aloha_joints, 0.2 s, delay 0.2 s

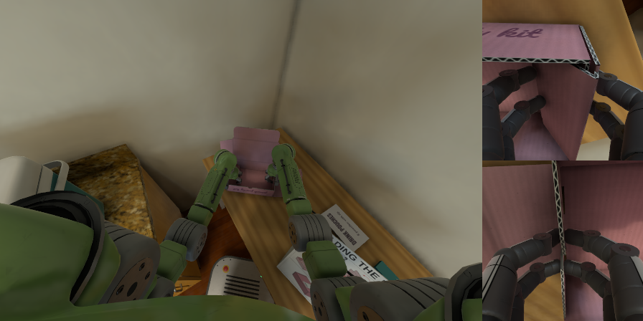R joints -13 3 50 40 32 -106 -43, 565 -93 50, 9 0 -100, 0 100 0, 0, tips 18 -5 145, 18 8 142, -18 6 139, -18 -7 140. L joints -9 -16 58 53 28 -97 -51, 537 136 45, 24 -1 -97, -1 100 -1, 51, tips 19 32 147, 18 -35 147, -18 -27 146, -18 28 147. Torso joints 776. Base. Camera 104 12 814, 59 10 -80, 16 -99 0
[-0.150, -0.279, 1.015, 0.919, 0.488, -1.699, -0.893, 0.40, 0.019, 0.032, 0.147, 0.018, -0.035, 0.147, -0.018, -0.027, 0.146, -0.018, 0.028, 0.147, -0.224, 0.057, 0.870, 0.692, 0.562, -1.848, -0.758, 0.00, 0.018, -0.005, 0.145, 0.018, 0.008, 0.142, -0.018, 0.006, 0.139, -0.018, -0.007, 0.140, 0.776, 0.000, 0.000, 0.000]

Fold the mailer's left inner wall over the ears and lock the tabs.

[-0.141, -0.272, 0.986, 0.914, 0.459, -1.659, -0.920, 0.27, 0.019, 0.024, 0.145, 0.018, -0.026, 0.145, -0.018, -0.019, 0.144, -0.018, 0.019, 0.145, -0.222, 0.066, 0.856, 0.682, 0.561, -1.841, -0.763, 0.00, 0.018, 0.009, 0.138, 0.018, -0.004, 0.137, -0.018, -0.005, 0.134, -0.018, 0.005, 0.135, 0.776, 0.000, 0.000, 0.000]
